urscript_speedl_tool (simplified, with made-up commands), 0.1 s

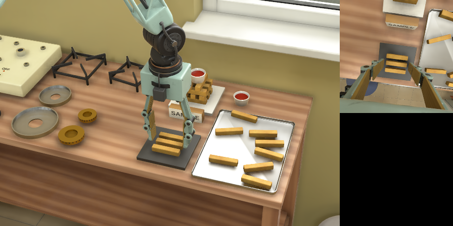R -49 1077 1258, -1 100 0, 93 0 -36, 94. Base. Camera 1131, -3 62 78, 100 4 0

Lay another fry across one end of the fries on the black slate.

speedl(in_tool([0.022, 0.025, -0.054, 0.00, 0.01, 0.22]), a=5)
rq_move(176)
set_base([0.000, 0.000, 0.00])
